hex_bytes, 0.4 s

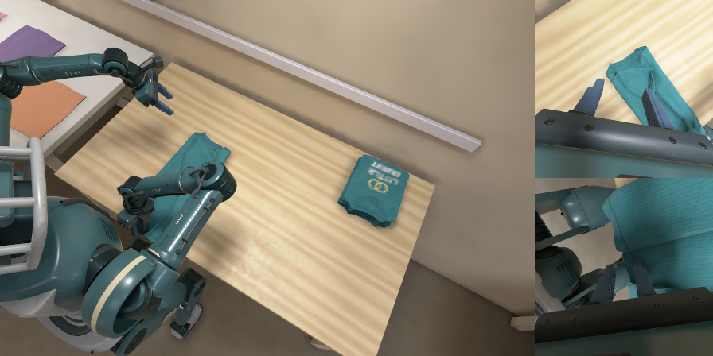R -413 1020 323, -18 93 -31, 49 36 79, 28. L -305 788 688, 46 88 9, 19 0 -98, 60. Base. Camera 1844, 3 89 46, 100 -3 0

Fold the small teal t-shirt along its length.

7F47EA6FF800800800BE8800800800800800800756800800800
